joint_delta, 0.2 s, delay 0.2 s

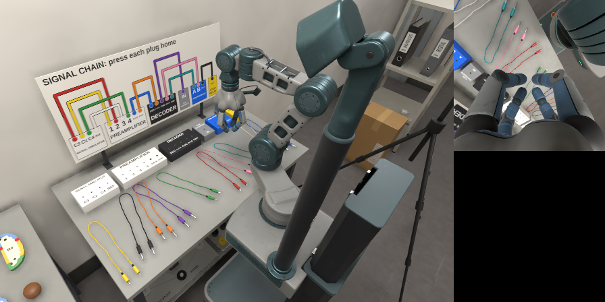R joints 28 -37 -31 125 -1 90 -89, 372 -50 298, -7 -1 -100, -16 99 0, 22, tips 0 -20 158, 20 0 157, 0 21 157, -21 0 157. Torso joints 588. Base. Camera -167 577 965, 47 -54 -70, -72 -69 6

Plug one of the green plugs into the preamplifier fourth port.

R431458653605418367387499t500500500i500500499m500500500r500500500 B500500500
